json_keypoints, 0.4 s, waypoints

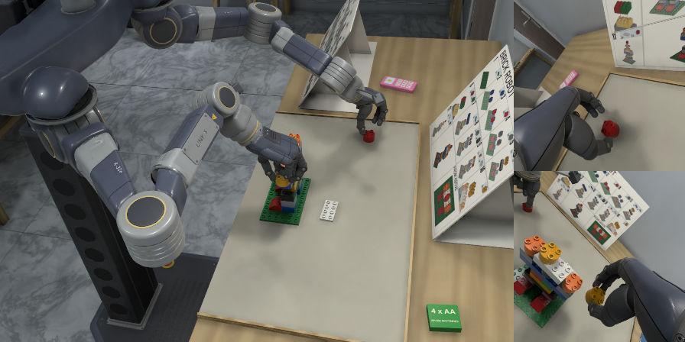R 438 -60 183, 0 0 -100, 98 21 0, 24, tips 16 27 124, 23 66 125, 6 66 125, -9 40 61, -21 40 55. L 594 302 57, 0 0 -100, -56 -83 0, 44, tips 15 -17 124, 24 -76 125, 6 -76 125, -10 -40 66, -21 -39 60. Base. Camera 667 -897 976, -24 71 -67, 97 24 -9
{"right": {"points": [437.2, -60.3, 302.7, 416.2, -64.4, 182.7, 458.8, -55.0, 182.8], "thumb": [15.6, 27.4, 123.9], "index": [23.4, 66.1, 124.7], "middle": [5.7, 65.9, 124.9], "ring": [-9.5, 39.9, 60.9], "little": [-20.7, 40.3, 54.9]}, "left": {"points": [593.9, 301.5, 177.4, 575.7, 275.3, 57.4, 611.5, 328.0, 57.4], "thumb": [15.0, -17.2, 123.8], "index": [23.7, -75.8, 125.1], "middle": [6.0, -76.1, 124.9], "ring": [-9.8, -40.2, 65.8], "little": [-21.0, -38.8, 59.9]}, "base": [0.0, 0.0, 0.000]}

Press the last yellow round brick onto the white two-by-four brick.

{"right": {"points": [432.0, 10.5, 323.8, 418.2, 10.4, 203.8, 446.5, 10.8, 203.9], "thumb": [18.6, 60.2, 110.9], "index": [21.4, 51.3, 119.7], "middle": [5.0, 49.1, 118.0], "ring": [-9.4, 40.9, 57.3], "little": [-20.8, 40.6, 52.2]}, "left": {"points": [593.9, 302.6, 176.7, 575.7, 276.3, 56.8, 611.5, 329.0, 56.7], "thumb": [15.1, -16.7, 123.1], "index": [23.7, -76.6, 125.0], "middle": [5.9, -75.9, 124.6], "ring": [-9.8, -40.3, 65.8], "little": [-20.7, -39.6, 59.4]}}
